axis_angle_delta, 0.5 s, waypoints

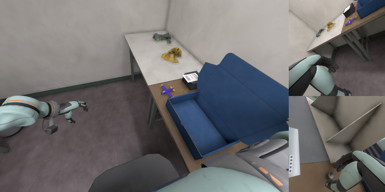R 62 -671 830, 0 0 -100, -59 81 0, 32, tips 13 17 104, 17 62 105, 4 62 105. L 430 167 932, 0 1 -100, -70 71 1, 58, tips 12 -4 104, 18 -75 106, 3 -75 106. Base. Head -19 46. Camera 123 -28 1379, 57 -23 -79, -33 -94 3

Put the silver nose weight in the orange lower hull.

right position: 0.0 0.1 -1.3; rotation: -0.93 -0.36 -0.07 0.1; gripper: 2.7; thumb: 0.0 0.4 0.0; index: 0.0 -0.3 0.0; middle: 0.0 -0.3 0.0
left position: 0.0 0.0 0.0; gripper: 5.8; thumb: 0.0 0.0 0.0; index: 0.0 0.0 0.0; middle: 0.0 0.0 0.0
base: 0.0 0.0 0.0
